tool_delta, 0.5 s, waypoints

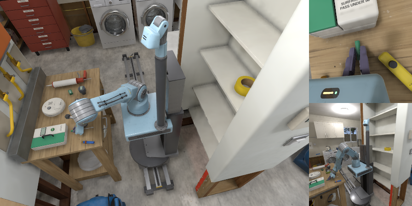R -573 1058 617, -70 69 -16, -21 1 98, 11. Camera 1074, -2 79 62, 100 3 0

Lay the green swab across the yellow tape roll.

R511499489500500500497
